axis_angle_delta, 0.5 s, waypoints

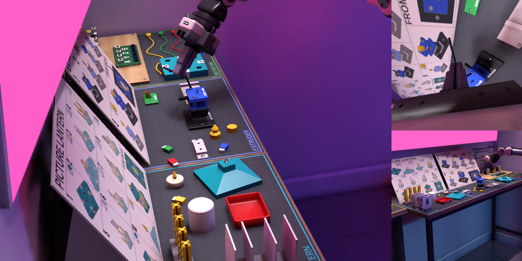R 772 6 117, 50 45 -74, -54 -50 -68, 3. Camera 614 1486 763, 8 -87 -48, -100 -5 -7

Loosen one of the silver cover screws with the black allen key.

position: -0.2 -0.1 -0.1; rotation: 0.71 -0.69 0.14 4.2; gripper: 0.0
